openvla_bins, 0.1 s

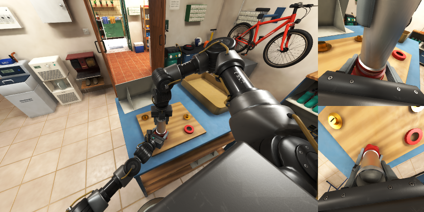R 13 98 652, 0 73 68, 100 -5 5, 57. L 18 165 726, 48 -39 79, 87 34 -36, 73. Base. Camera 1506, 0 -73 -69

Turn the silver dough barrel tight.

128 128 128 128 160 157 123 128 128 128 128 128 128 147 128 128 128
